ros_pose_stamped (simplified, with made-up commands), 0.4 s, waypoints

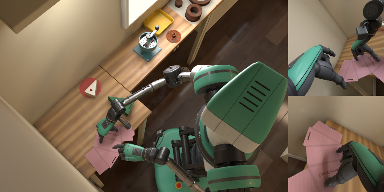R 516 -99 14, -7 13 -99, 83 55 1, 63, tips 15 -8 124, 15 96 126, 6 43 75, -10 40 67, -22 39 60. L 435 9 150, 41 -12 -90, -87 24 -43, 60, tips 15 4 124, 15 -98 125, 6 -43 74, -10 -40 66, -22 -39 59. Base. Camera 426 299 1635, -7 -35 -93, -100 8 4
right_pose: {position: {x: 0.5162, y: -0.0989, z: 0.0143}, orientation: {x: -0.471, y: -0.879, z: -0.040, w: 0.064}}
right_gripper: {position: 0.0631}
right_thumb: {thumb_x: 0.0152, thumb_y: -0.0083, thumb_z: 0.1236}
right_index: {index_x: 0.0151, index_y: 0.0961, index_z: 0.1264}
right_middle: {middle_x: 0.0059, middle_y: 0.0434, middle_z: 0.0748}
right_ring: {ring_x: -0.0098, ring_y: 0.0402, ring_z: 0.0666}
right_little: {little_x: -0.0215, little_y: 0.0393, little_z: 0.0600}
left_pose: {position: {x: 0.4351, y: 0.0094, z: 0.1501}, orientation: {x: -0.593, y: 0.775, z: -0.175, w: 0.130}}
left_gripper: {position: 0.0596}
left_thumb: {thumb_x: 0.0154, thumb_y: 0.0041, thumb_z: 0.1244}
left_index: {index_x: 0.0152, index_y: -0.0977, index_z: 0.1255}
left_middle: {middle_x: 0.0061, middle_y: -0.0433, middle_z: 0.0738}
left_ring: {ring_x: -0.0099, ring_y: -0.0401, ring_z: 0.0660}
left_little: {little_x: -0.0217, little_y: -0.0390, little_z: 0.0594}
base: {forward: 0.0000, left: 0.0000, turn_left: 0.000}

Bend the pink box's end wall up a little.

right_pose: {position: {x: 0.5141, y: -0.0998, z: 0.0075}, orientation: {x: -0.464, y: -0.874, z: -0.073, w: 0.128}}
right_gripper: {position: 0.0485}
right_thumb: {thumb_x: 0.0173, thumb_y: -0.0053, thumb_z: 0.1244}
right_index: {index_x: 0.0164, index_y: 0.0935, index_z: 0.1269}
right_middle: {middle_x: 0.0059, middle_y: 0.0434, middle_z: 0.0750}
right_ring: {ring_x: -0.0101, ring_y: 0.0402, ring_z: 0.0669}
right_little: {little_x: -0.0213, little_y: 0.0393, little_z: 0.0601}
left_pose: {position: {x: 0.4155, y: -0.0587, z: 0.0965}, orientation: {x: -0.610, y: 0.748, z: -0.203, w: 0.165}}
left_gripper: {position: 0.0458}
left_thumb: {thumb_x: 0.0154, thumb_y: -0.0035, thumb_z: 0.1238}
left_index: {index_x: 0.0152, index_y: -0.0847, index_z: 0.1169}
left_middle: {middle_x: 0.0061, middle_y: -0.0433, middle_z: 0.0739}
left_ring: {ring_x: -0.0099, ring_y: -0.0400, ring_z: 0.0660}
left_little: {little_x: -0.0215, little_y: -0.0389, little_z: 0.0593}
base: {forward: -0.0001, left: 0.0000, turn_left: 0.000}
